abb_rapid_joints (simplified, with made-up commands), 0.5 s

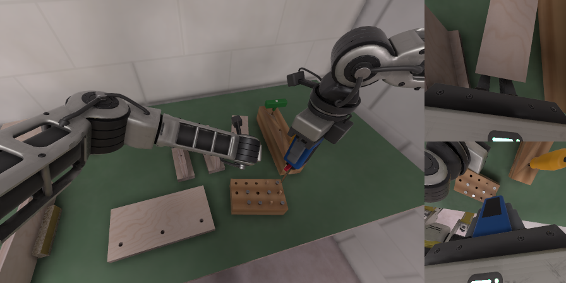R joints 107 53 -109 124 -85 80 30, 361 -194 214, 0 0 -100, 63 -78 0, 42. L joints 73 -3 -112 77 -141 66 97, 487 -84 37, 57 -6 -82, -9 -100 0, 17. Torso joints 467. Base. Head 0 50. Camera 117 1 536, 64 1 -77, 1 -100 0
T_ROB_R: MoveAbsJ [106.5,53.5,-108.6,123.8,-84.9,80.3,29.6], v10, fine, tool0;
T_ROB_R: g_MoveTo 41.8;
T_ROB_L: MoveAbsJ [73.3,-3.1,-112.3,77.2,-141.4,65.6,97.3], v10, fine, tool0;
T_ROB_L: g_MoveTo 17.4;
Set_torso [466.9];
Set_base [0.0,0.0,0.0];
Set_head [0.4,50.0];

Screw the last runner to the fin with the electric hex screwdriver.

T_ROB_R: MoveAbsJ [105.5,52.0,-108.7,122.4,-85.5,79.6,29.9], v20, fine, tool0;
T_ROB_R: g_MoveTo 31.8;
T_ROB_L: MoveAbsJ [73.3,-3.1,-112.3,77.3,-141.4,65.6,97.4], v10, fine, tool0;
T_ROB_L: g_MoveTo 0.3;
Set_base [-0.1,0.0,0.0];
Set_head [0.6,50.0];
